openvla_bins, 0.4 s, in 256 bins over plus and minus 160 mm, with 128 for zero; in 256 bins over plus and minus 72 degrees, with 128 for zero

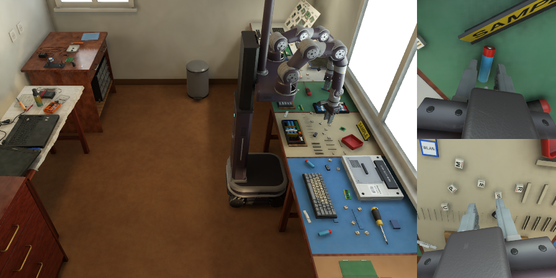R 763 -123 2168, 0 75 66, 30 63 -71, 31. L 893 -395 2571, -1 76 66, -56 54 -63, 31. Base. Camera 1435, 0 -75 -66

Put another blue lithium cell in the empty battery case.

128 128 128 128 128 128 83 129 137 136 128 128 129 83 128 128 128
